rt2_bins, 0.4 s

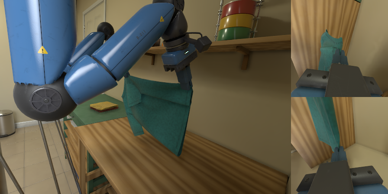R 424 -237 356, 53 2 -85, 85 5 53, 3. L 406 145 357, 53 3 -85, 85 5 53, 4. Base. Camera 66 -513 397, 58 79 -21, 82 -57 8

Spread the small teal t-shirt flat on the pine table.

0 129 128 129 128 128 130 250 128 128 128 128 128 128 255 128 128 128
